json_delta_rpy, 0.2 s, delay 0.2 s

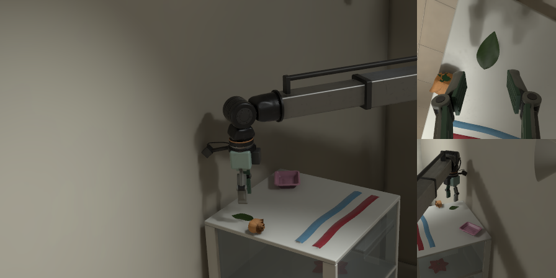R 776 -514 954, 0 1 -100, -91 -42 0, 49. Camera 2010 374 1708, -73 -59 -36, -60 79 -7

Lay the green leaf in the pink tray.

{"arm": {"position": {"x": 0.8, "y": -4.6, "z": -23.9}, "rotation": {"roll": -0.3, "pitch": 0.1, "yaw": -0.1}, "grip": 0.47}}
